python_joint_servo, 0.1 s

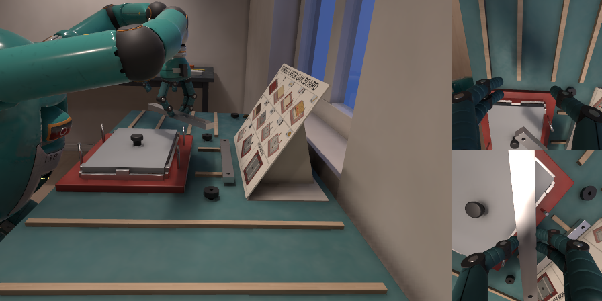R joints 125 37 -66 93 100 -101 49, 464 29 959, 2 -1 -100, 81 59 1, 22, tips 0 -19 144, 12 19 146, -12 20 146. L joints 152 95 -104 124 -64 90 52, 403 271 984, 1 0 -100, 100 -8 1, 72, tips 0 45 146, 12 -44 147, -12 -44 147. Torso joints 367. Base. Camera 492 -827 1178, 12 92 -36, 99 -12 4
right.servo_j([2.179, 0.641, -1.158, 1.619, 1.743, -1.763, 0.853])
right.gripper.move(0.022)
right.move_thumb(0.000, -0.019, 0.144)
right.move_index(0.012, 0.019, 0.146)
right.move_middle(-0.012, 0.020, 0.146)
left.servo_j([2.646, 1.656, -1.811, 2.159, -1.122, 1.567, 0.900])
left.gripper.move(0.072)
left.move_thumb(0.000, 0.045, 0.146)
left.move_index(0.012, -0.044, 0.147)
left.move_middle(-0.012, -0.044, 0.147)
torso.move(0.367)
base.move(0.000, 0.000, 0.000)

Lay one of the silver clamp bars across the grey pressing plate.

right.servo_j([2.189, 0.581, -1.126, 1.722, 1.762, -1.761, 0.610])
right.gripper.move(0.007)
right.move_thumb(0.000, 0.004, 0.133)
right.move_index(0.012, -0.001, 0.138)
right.move_middle(-0.012, 0.000, 0.138)
left.servo_j([2.658, 1.659, -1.804, 2.157, -1.115, 1.580, 0.901])
torso.move(0.363)
